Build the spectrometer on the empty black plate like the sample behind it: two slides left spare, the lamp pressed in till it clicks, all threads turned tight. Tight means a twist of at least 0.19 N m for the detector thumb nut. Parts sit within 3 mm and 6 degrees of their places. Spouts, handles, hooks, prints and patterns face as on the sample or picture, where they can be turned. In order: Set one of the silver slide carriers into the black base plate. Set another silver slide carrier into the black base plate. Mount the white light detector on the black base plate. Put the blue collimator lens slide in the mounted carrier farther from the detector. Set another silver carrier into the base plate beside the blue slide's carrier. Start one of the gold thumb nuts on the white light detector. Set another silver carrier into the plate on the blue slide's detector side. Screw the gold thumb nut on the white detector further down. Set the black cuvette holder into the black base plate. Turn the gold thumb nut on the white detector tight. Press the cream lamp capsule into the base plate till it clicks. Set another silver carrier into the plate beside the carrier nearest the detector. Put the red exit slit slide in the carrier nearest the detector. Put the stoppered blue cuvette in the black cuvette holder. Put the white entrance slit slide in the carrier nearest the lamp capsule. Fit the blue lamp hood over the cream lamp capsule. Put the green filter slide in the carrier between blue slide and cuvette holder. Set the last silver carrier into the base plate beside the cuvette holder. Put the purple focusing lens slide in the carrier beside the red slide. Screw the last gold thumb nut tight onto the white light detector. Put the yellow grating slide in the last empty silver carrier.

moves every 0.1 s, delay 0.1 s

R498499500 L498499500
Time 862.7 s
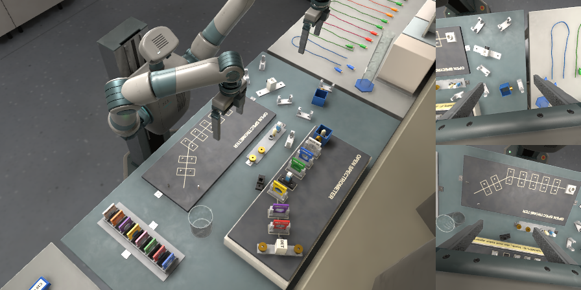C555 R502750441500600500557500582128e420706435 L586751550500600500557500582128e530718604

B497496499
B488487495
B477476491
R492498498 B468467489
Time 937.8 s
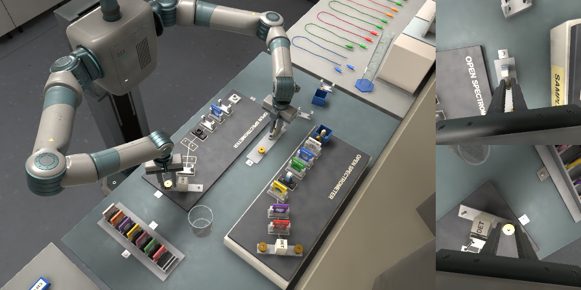C555 R446806413500600500403500476034e378711372 L552806476500600500579500438014e544738561

R499499500500431500500 L499493501
R499499501500431500500e501499500 L499486501
R499499501500431500500 L499471501
R500499501500431500500e503497501 L498459503
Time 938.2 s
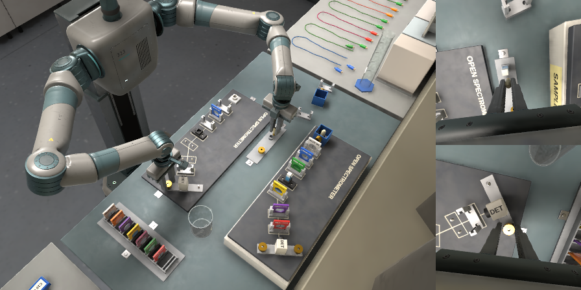C555 R446806413500600500452500412034e378711372 L551804476500600499579500438014e544737561

R500499501501431500500 L492459511
R499499501501431500500e502498501 L483468521
R499499501500432500500 L473481533
R499499501500432500500 L465491543
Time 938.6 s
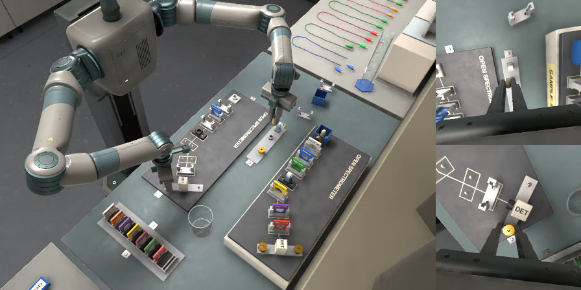C555 R446806413500600500532500405034e378710372 L548791480500600499579499438014e545732564

R499499501500431500500e504499501 L461497549
R500499501500431500500 L459499551
R500499501500431500500 L458500551
R499500501500431500500e503499501 L458501551e495499541
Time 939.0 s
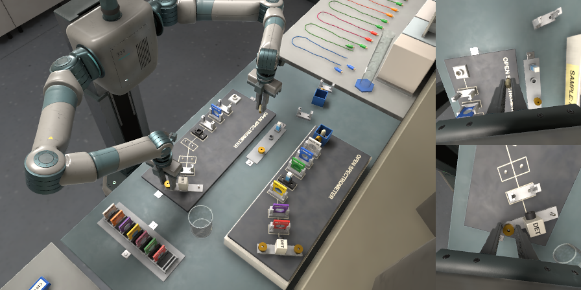C555 R446806413501600500591500458034e378709372 L535790496501600499579499438014e545731579

R499500500500431500500 L458500551
R499499500500431500500 L458501551
R499499500500431501500e505499501 L459508549
R499499500500433501500 L462515545
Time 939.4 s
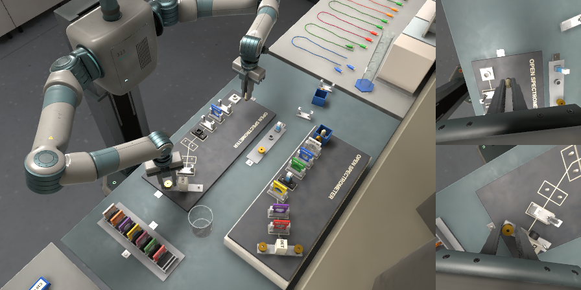C555 R446806413500600500592499539034e378709372 L521791513501600499579499438014e543731594

R499499501500441500500e503496501 L472517534
R499499501500453500500 L482514522
R499499500500471500500 L490508511
R500499500500486500500 L495504504
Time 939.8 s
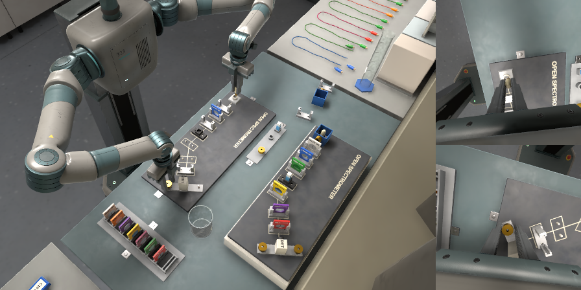C555 R446806413500600500549500587034e378708372 L512796524500600499579500438014e540733604

hold
hold
hold
R499499501500492500500 L499502500500500499490
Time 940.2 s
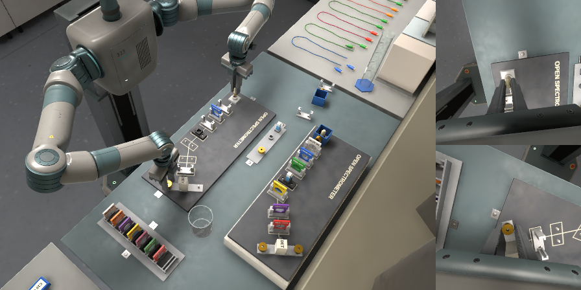C555 R446806413500600500542500591034e379708372 L511797524500600500579500438014e540734604

R499500500500482500500 L499504500
R499500500500469500500 L499507500
R499500500500461500500e502499500 L499508500
R498499500500455500500 L499509500
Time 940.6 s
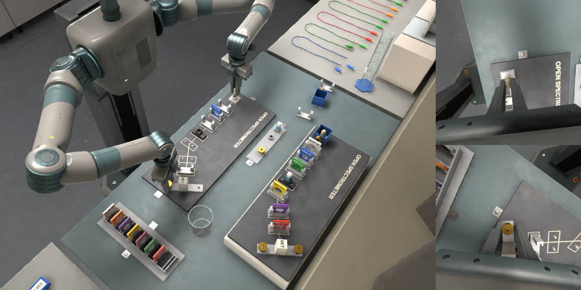C555 R446806413500600500519500598034e379709372 L511798524500600500579500438013e540735604

R498499500500455500500 L499510500
R499499501500460500500 L499512501
R499499501500468500500 L499513500
R499499500500480500500e502497501 L499513500
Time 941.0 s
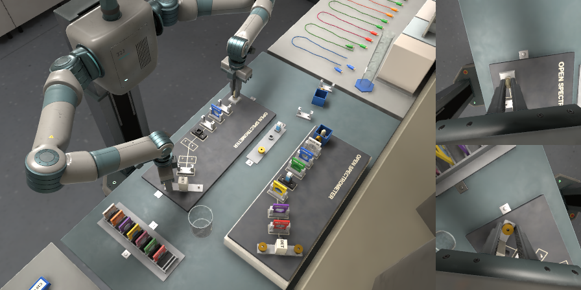C555 R446806413500600500469500595034e379708372 L511802524500600500578500438013e540736604

L500517501
R501500500500497500500 L500520501
L500522501
L500523501
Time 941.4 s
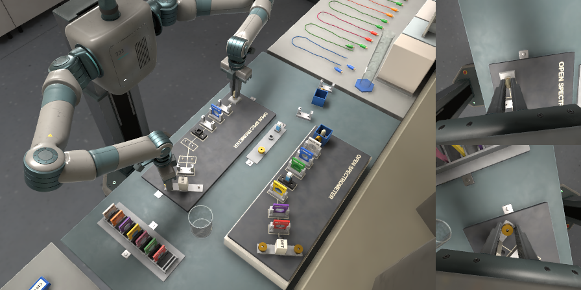C555 R446806413500600500457500590034e379707372 L511802524501600500579499438013e540737604

hold
hold
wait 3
R503498500
hold
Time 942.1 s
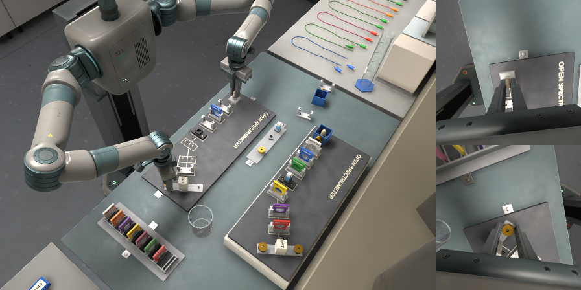C555 R446807413500600500457500590034e379708372 L511802524501600500578499438013e540737604

hold
hold
R502500500500512500486 L500515501
R502500500500527500500 L500508501
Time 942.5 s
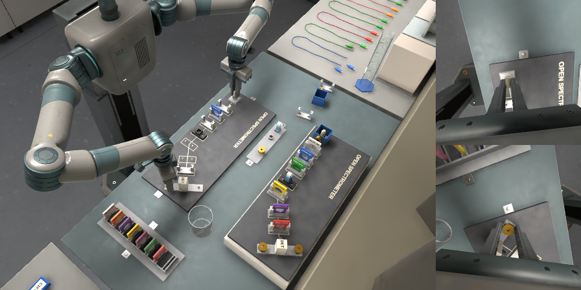C555 R446806413500600500458500591034e379708372 L511802524501600500578499438013e540737604

R501500501500545500500 L499503501
R501500501500557500500e501501500 L499499501
R500500500500556500500 L499498501
R499500501500547500490
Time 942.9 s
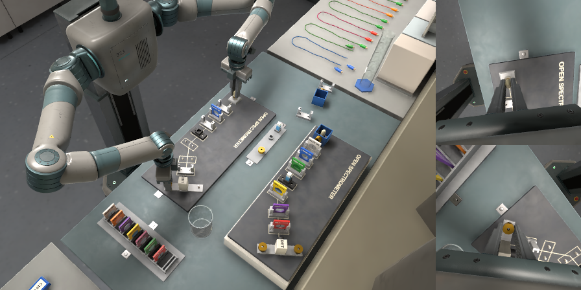C555 R447806413500600500508500600027e379709372 L511802524500600500578500438013e540737604

R498499501500530500490
R498499501500516500490
R498499502500507500490
hold
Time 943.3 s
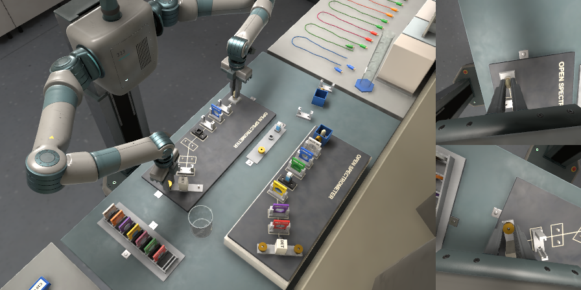C555 R447806413500600500539500592027e379709372 L511802524500600500578500438013e540737604

hold
hold
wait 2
R499499502500502500512 L499497501500500500513
hold
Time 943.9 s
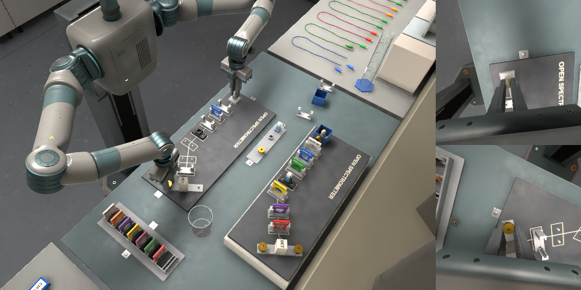C555 R447806413500600500540500592028e379709372 L511802524500600500579500438013e540737604

hold
R499500500 L500500500
R499498500 L500498500
R499492500 L499492500
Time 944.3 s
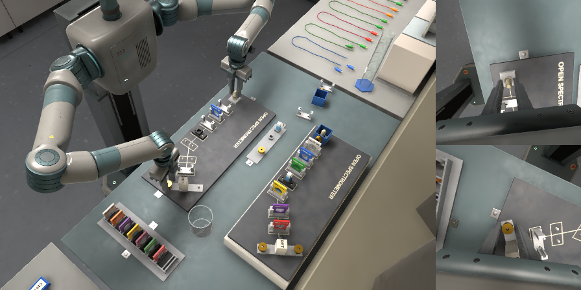C555 R447806413500600500541500591039e379708372 L511801524500600499579500438026e540736604

R499479499 L499481500
R499464496e492480503 L500468500
R499453488500501500500e484475503 L507465498
R498448475500502500500e478476503 L518472495500499500500e503484498
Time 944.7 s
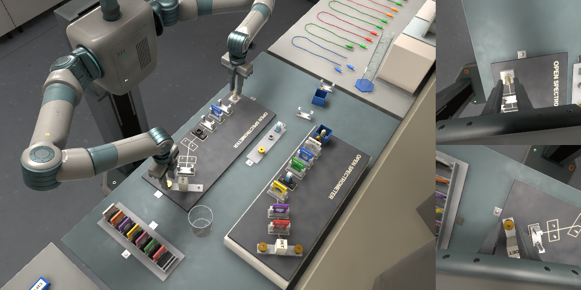C555 R447798412500600500541500591039e377705372 L512794524500600499579499438026e540734604

R498455463500503500500e475484502 L534483491500497500500e501489498
R497468453500505500500e477493501 L548492486500496500500
R497483448500506500500e479501499 L558497483500494500500
R498492445500506500500e485504499 L563500482500494499500
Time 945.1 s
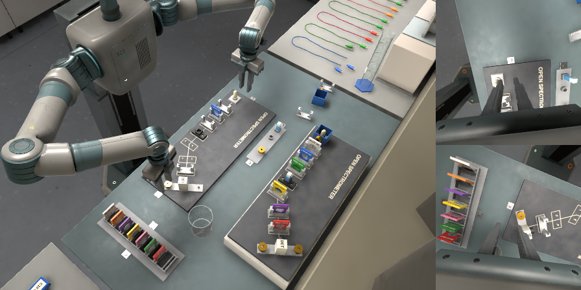C555 R446784399500600500545500589039e368699373 L524789521500600500581500441026e540729604

R498497444499506500528 L564500482500493499500
R497499444499506500500 L565500482500493499500
R497500445499507500500 L565499482500493499540
R497500445499507500500 L564500482500493499540
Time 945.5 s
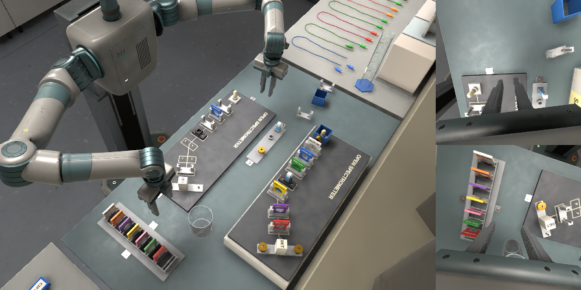C555 R446783380500600501552500586067e363701373 L547789514499600500585501448027e542730600

R497502445499507500500 L564502482500493498538
R497506445499506500500e506506498 L565506482500493498500e507500468
R497513447499506500500 L564514483500493498500
R498521451499505500500 L561523484500494498500
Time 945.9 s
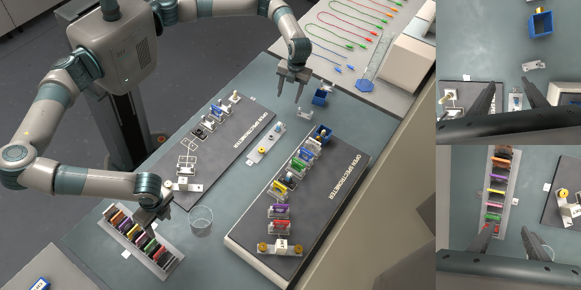C555 R446785360500600501558500581067e362704372 L569790508499600500589501455069e544730590

R498525462 L551526487
R499521475499502500500 L535522491500498499500
R498513487 L520514495
L508506498
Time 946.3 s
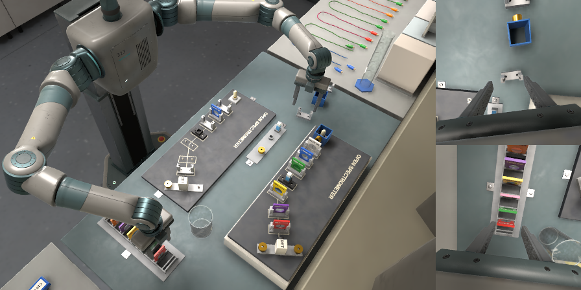C555 R445793347499600501561500579067e365708371 L586798503499600500591501459079e545732579

hold
L500500501
R500499501
hold
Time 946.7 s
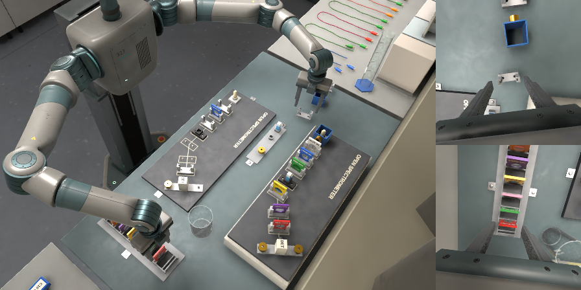C555 R445793347500600500562500579067e365708371 L587799503500600500591500459079e545733578

hold
hold
hold
R497498502
hold
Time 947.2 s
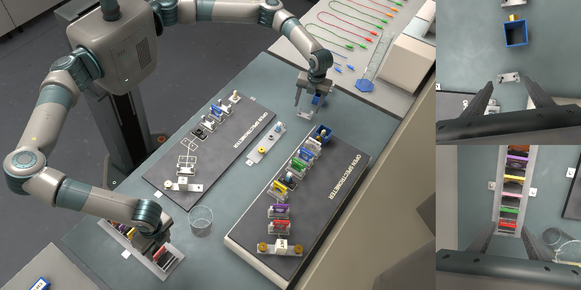C555 R445793347499600500562500579067e365708371 L587799503500600500591500459079e545733578

R498499501
hold
hold
R499504500500500499500 L499505501500499500500
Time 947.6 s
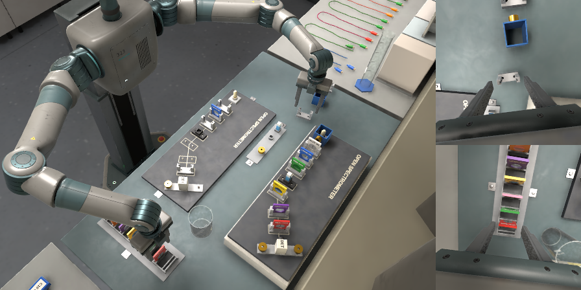C555 R445793347500600500562500579067e365708371 L587799503500600500591500459079e545733578

R498509499 L499511501
R498516499 L499519501
R499519500 L500524500
R499518501 L500525500
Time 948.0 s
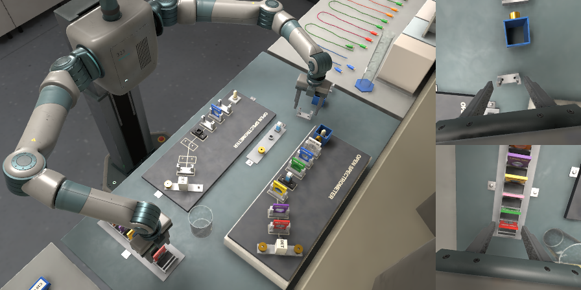C555 R444797346500600500562500579067e364710371 L587803503500600500592500460079e545735577

R500513501 L499524501
L499517501
R499502501 L499511502
L499505501
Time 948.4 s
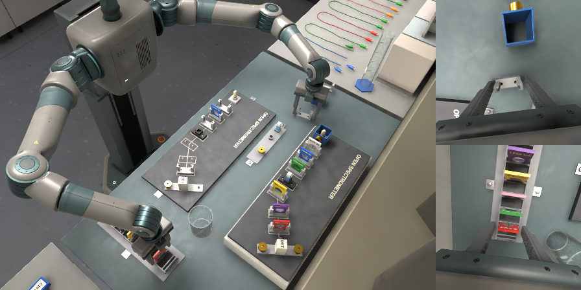C555 R445802346500600500562500579067e365712371 L587811503500600500592500460079e544739577

hold
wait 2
L500499501499500500480
hold
L499499501
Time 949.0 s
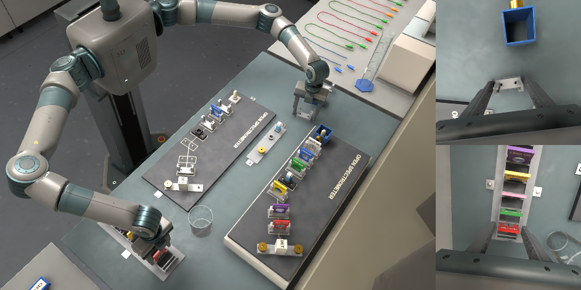C555 R445802346500600500562500579067e365712371 L587812503500600500591500460079e544740577

hold
hold
hold
hold
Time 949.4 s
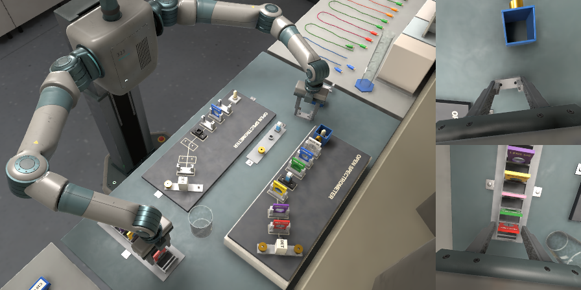C555 R445802346500600500562500579067e365712371 L587812503500600499592500460063e544740577

hold
L499496501500500500494
L499490501e501493497
Re506499500 L499478501
L499463500
L494452498
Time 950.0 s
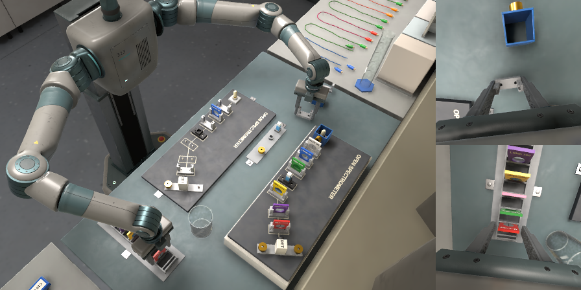C555 R445802346500600500562500579067e365712371 L587809503500600500591500460063e545738578

L486447495
L474454489500499500500
L461468484501498500500
L452482479501497500500
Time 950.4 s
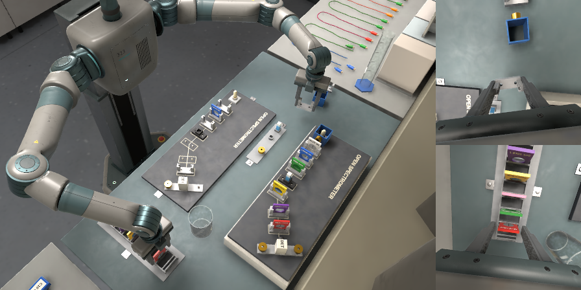C555 R445802346500600500562500579067e365712371 L583793501501600499592499460063e545731578

L447492477500496500500e501498487
L446497476500496501500e500499487
L445499476500496501500
L445499476500495501500
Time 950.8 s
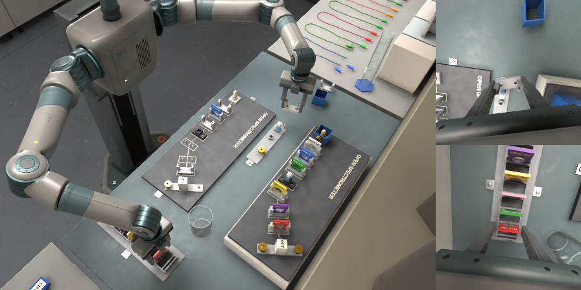C555 R445802346500600500562500579067e365712371 L566789493501600500593499464063e545730576

L445500476500495501500
L445499476500495501500
L445499476500495501500e499502472
L445499476499495500500e498502470
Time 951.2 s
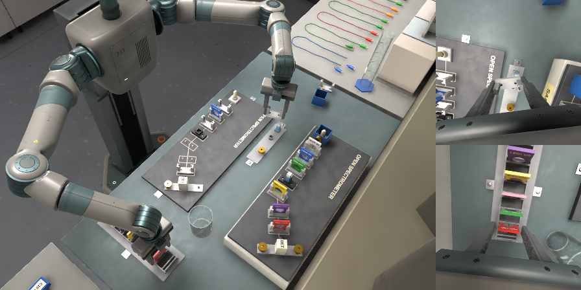C555 R444802346500600500562500579067e365711371 L548789484501600500595499470063e545731569

L446499477499495500500e497502467
L446498477500495501500e496501465
L445499477500495501500e495502464
L445499476500495501500e493501460
